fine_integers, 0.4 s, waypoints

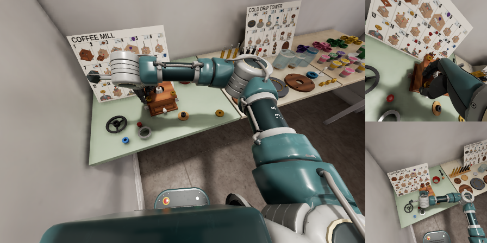R 506 131 122, 0 0 -100, 100 1 0, 31, tips 14 22 125, 24 69 125, 6 69 125, -10 40 66, -21 39 59. Base. Camera 123 -6 503, 54 -4 -84, -7 -100 0
50619,13133,12185,-22103,-22281,-10,3130,1363,2233,12478,2387,6858,12512,647,6869,12526,-975,4047,6563,-2107,3870,5939,0,0,0

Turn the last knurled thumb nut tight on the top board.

50126,9575,12101,-22137,-22269,-39,2806,1596,2605,12456,2380,6836,12507,653,6886,12532,-983,4003,6608,-2082,3872,5947,34,49,2
